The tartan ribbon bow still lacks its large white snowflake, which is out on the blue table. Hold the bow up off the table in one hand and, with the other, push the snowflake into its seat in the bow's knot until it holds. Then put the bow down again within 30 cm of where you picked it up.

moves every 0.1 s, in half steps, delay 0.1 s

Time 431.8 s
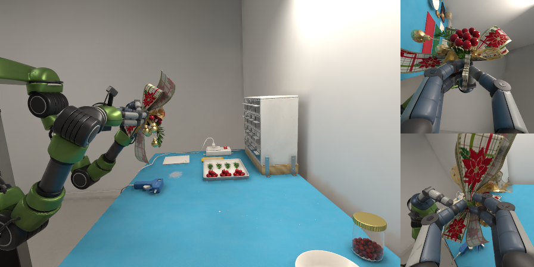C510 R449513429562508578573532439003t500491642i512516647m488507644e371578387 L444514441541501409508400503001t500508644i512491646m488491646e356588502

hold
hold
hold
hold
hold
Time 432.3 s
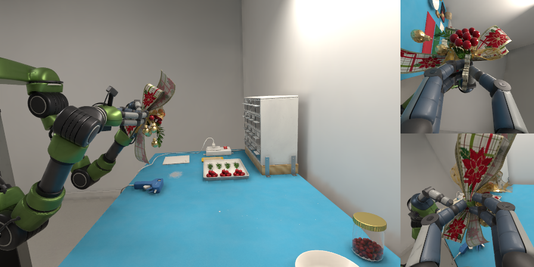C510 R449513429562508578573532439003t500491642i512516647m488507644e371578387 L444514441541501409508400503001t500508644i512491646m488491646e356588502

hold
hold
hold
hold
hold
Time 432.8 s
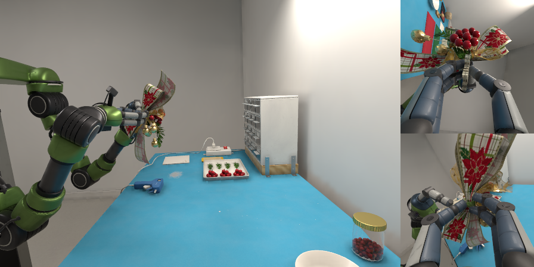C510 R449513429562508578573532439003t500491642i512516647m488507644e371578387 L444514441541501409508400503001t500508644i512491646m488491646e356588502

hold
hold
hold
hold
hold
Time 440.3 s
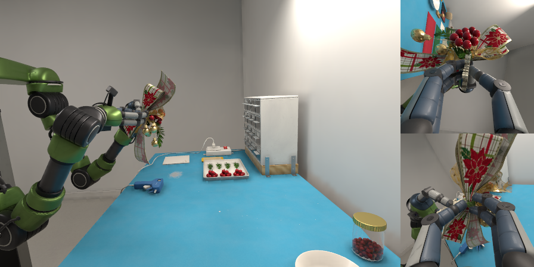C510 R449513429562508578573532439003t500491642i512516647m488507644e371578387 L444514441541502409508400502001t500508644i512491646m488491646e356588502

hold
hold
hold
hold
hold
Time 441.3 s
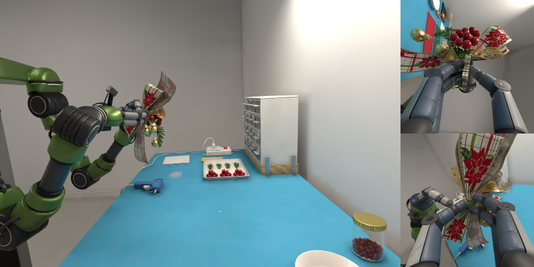C510 R449513429562508578573532439003t500491642i512516647m488507644e371578387 L444514441541502409508400502001t500508644i512491646m488491646e356588502

L495496496500502500500
L494496494501504502500
hold
L496496493501506502500
L496496493
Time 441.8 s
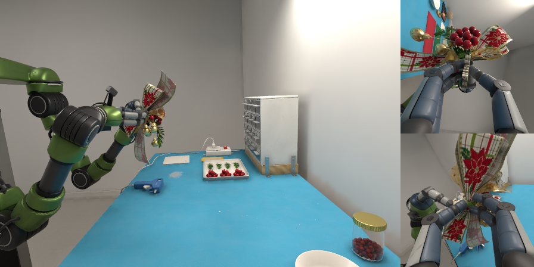C510 R449513429562508578573532439003t500492642i512516647m488507644e371578387 L444514441540502409509400501001t500508644i512491646m488491646e357588502

hold
hold
Rt500516492i500479491m500488495
hold
hold
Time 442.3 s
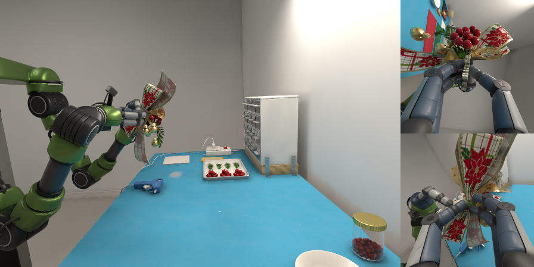C510 R449513429562508578573532439003t500492642i512516647m488507644e371578387 L444514441539503408509400501001t500508644i512491646m488490646e357588502

hold
hold
hold
hold
hold
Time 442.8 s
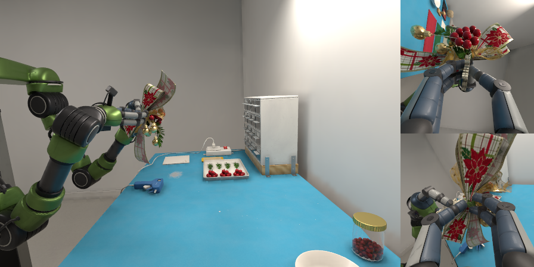C510 R449513429562508578573532439003t500492642i512516647m488507644e371578387 L444514441539503408509400501001t500508644i512491646m488490646e357588502

hold
hold
hold
hold
hold
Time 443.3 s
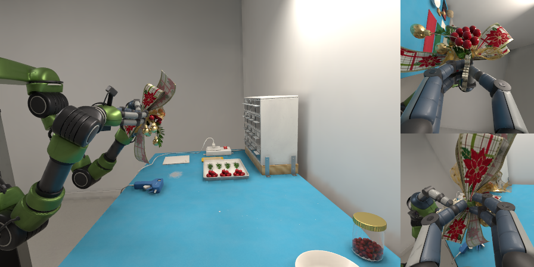C510 R449513429562508578573532439003t500492642i512516647m488507644e371578387 L444514441539503408509400501001t500508644i512491646m488490646e357588502

hold
hold
hold
hold
hold
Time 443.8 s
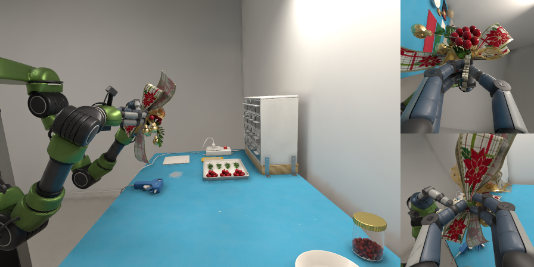C510 R449513429562508578573532439003t500492642i512516647m488507644e371578387 L444514441539503408509400501001t500508644i512491646m488490646e357588502

hold
hold
hold
hold
hold
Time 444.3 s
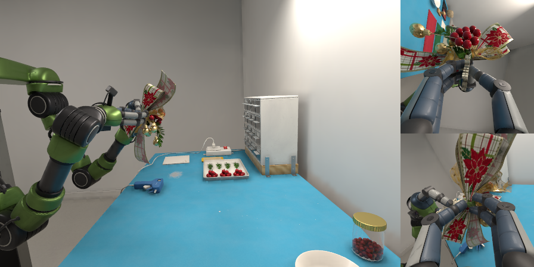C510 R449513429562508578573532439003t500492642i512516647m488507644e371578387 L444514441539503408509400501001t500508644i512491646m488490646e357588502

hold
hold
hold
hold
hold
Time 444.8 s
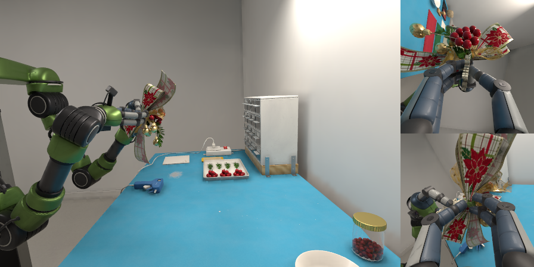C510 R449513429562508578573532439003t500492642i512516647m488507644e371578387 L444514441539503408509400501001t500508644i512491646m488490646e357588502

hold
hold
hold
hold
hold
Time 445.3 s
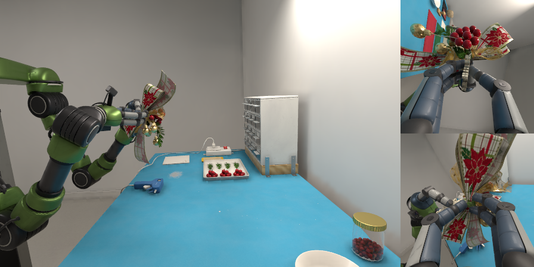C510 R449513429562508578573532439003t500492642i512516647m488507644e371578387 L444514441539503408509400501001t500508644i512491646m488490646e357588502

hold
hold
hold
hold
hold
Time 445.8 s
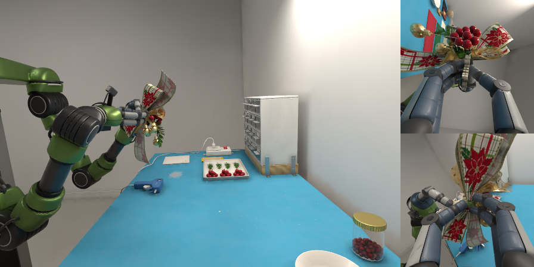C510 R449513429562508578573532439003t500492642i512516647m488507644e371578387 L444514441539503408509400501001t500508644i512491646m488490646e357588502

hold
hold
hold
hold
hold
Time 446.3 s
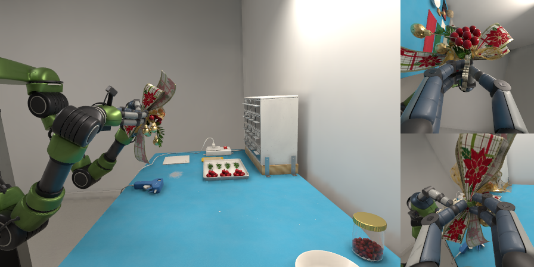C510 R449513429562508578573532439003t500492642i512516647m488507644e371578387 L444514441539503408509400501001t500508644i512491646m488490646e357588502

hold
hold
hold
hold
hold
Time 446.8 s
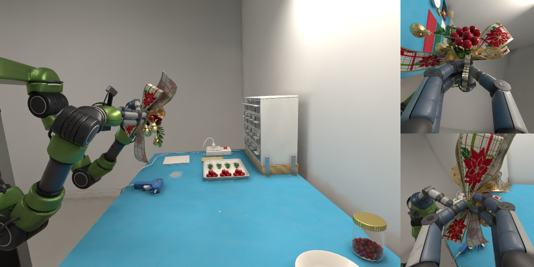C510 R449513429562508578573532439003t500492642i512516647m488507644e371578387 L444514441539503408509400501001t500508644i512491646m488490646e357588502

hold
hold
hold
hold
hold
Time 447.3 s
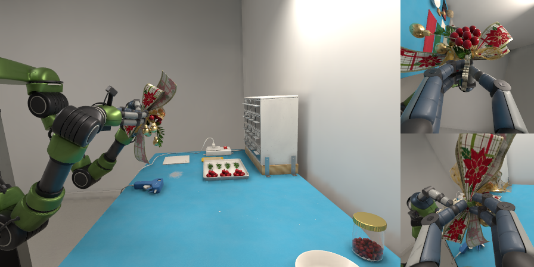C510 R449513429562508578573532439003t500492642i512516647m488507644e371578387 L444514441539503408509400501001t500508644i512491646m488490646e357588502

hold
hold
L496498497
L497498499
L498498501
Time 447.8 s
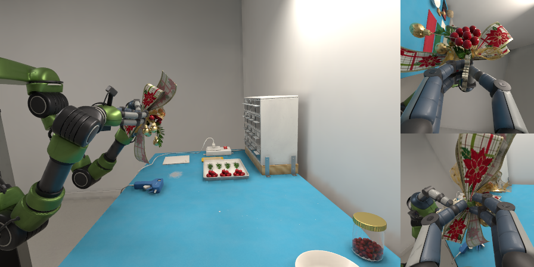C510 R449513429562508578573532439003t500492642i512516647m488507644e371578387 L444514441539503408509400501001t500508644i512491646m488490646e357588502

L499498503
L499498503
L500498504
hold
hold
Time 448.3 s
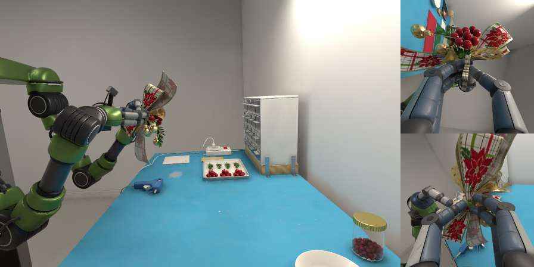C510 R449513429562508578573532439003t500491642i512516647m488507644e371578387 L444514441539503408509400501001t500508644i512491646m488491646e358587503

hold
hold
hold
hold
hold
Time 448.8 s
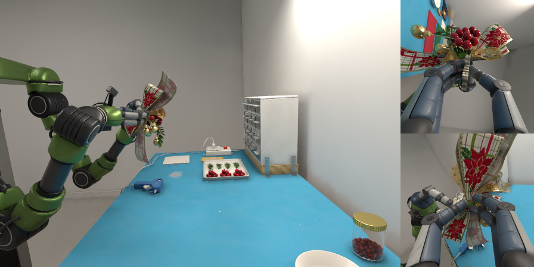C510 R449513430562508578573532439003t500491642i512516647m488507644e371578387 L444514442538503408509400501001t500508644i512491646m488491646e358587503

Rt500515493i500480492m500489495
hold
hold
hold
Rm500490495
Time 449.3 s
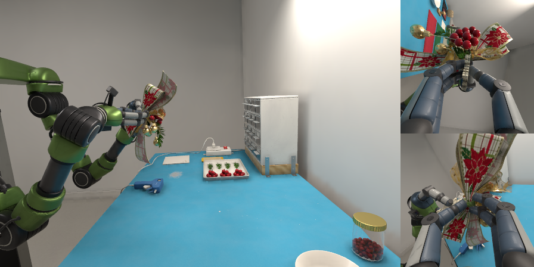C510 R449513430562508578573532439003t500491642i512516647m488507644e371578387 L444514442538503408509400501001t500508644i512491646m488491646e358587503

Ri500481492
hold
hold
hold
hold
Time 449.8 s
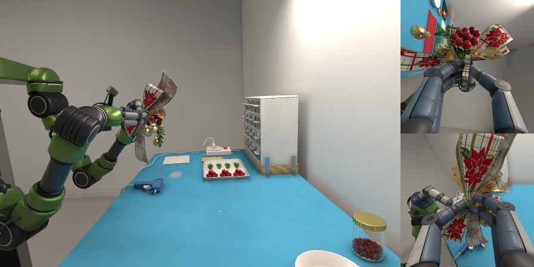C510 R449513430562508578573532439003t500491642i512516647m488507644e371578387 L444514442538503408509400501001t500508644i512491646m488491646e358587503

hold
hold
hold
hold
hold
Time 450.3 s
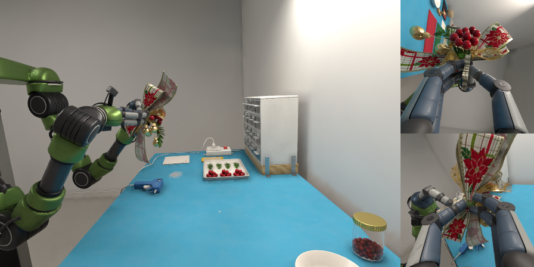C510 R449513430562508578573532439003t500491642i512516647m488507644e371578387 L444514442538503408509400501001t500508644i512491646m488491646e358587503

hold
hold
hold
hold
hold
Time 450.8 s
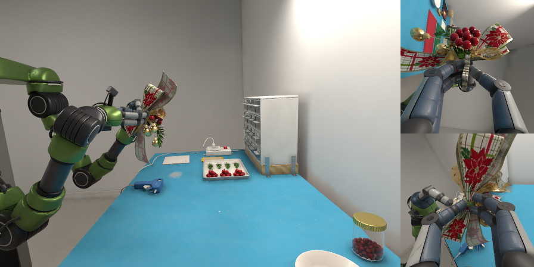C510 R449513430562508578573532439003t500491642i512516647m488507644e371578387 L444514442538503408509400501001t500508644i512491646m488491646e358587503

hold
hold
hold
hold
hold
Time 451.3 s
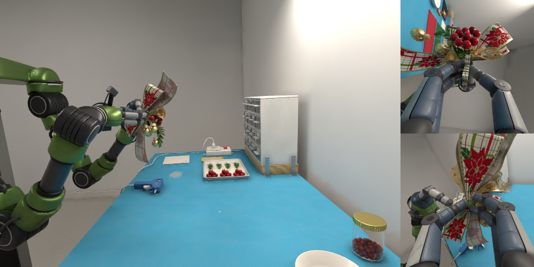C510 R449513430562508578573532439003t500491642i512516647m488507644e371578387 L444514442538503408509400501001t500508644i512491646m488491646e358587503

hold
hold
hold
hold
hold
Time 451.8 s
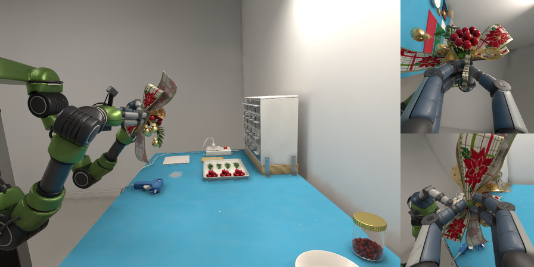C510 R449513430562508578573532439003t500491642i512516647m488507644e371578387 L444514442538503408509400501001t500508644i512491646m488491646e358587503

hold
hold
hold
hold
hold
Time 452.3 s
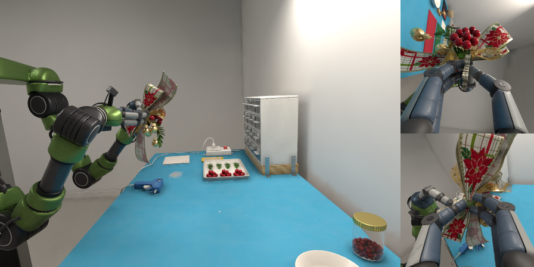C510 R449513430562508578573532439003t500491642i512516647m488507644e371578387 L444514442538503408509400501001t500508644i512491646m488491646e358587503

hold
hold
hold
hold
hold
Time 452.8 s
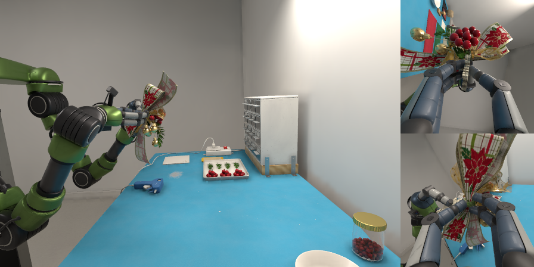C510 R449513430562508578573532439003t500491642i512516647m488507644e371578387 L444514442538503408509400501001t500508644i512491646m488491646e358587503

hold
hold
hold
hold
hold
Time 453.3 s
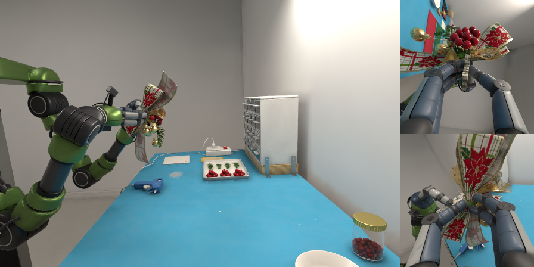C510 R449513430562508578573532439003t500491642i512516647m488507644e371578387 L444514442538503408509400501001t500508644i512491646m488491646e358587503

hold
hold
hold
L498498501
L499498503
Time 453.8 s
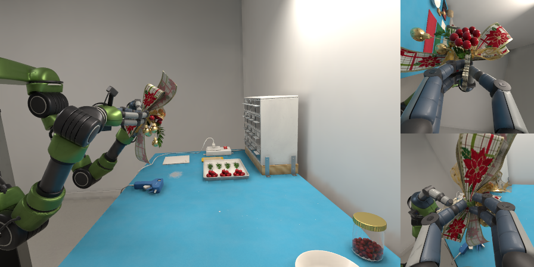C510 R449513430562508578573532439003t500491642i512516647m488507644e371578387 L444514442538503408509400501001t500508644i512491646m488491646e358587503

hold
L500498504
hold
hold
hold
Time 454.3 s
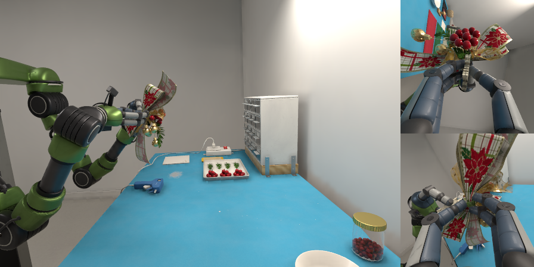C510 R449513430562508578573532439003t500491642i512516647m488507644e371578387 L445514442538503408509400501001t500508644i512491646m488491646e358587503

hold
hold
hold
hold
Rt500514493m500491496
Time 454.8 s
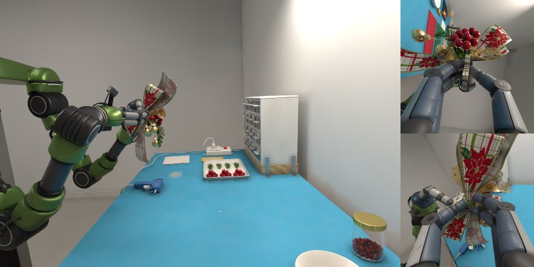C510 R449513430562508578573532439003t500491642i512516647m488507644e371578387 L445514442538503408509400501001t500508644i512491646m488491646e358587503

hold
hold
hold
hold
hold
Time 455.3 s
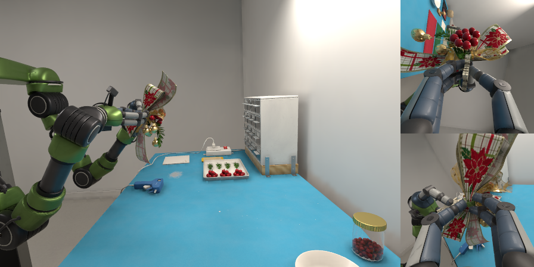C510 R449513430562508578573532439003t500491642i512516647m488507644e371578387 L445514442538503408509400501001t500508644i512491646m488491646e358587503

hold
hold
hold
hold
hold
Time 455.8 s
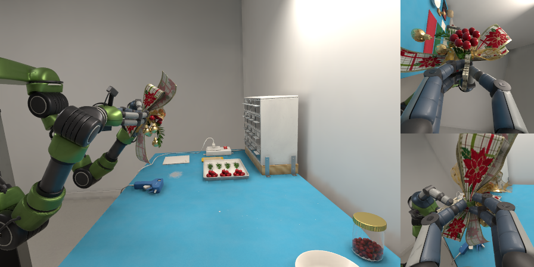C510 R449513430562508578573532439003t500491642i512516647m488507644e371578387 L445514442538503408509400501001t500508644i512491646m488491646e358587503

hold
hold
hold
hold
hold
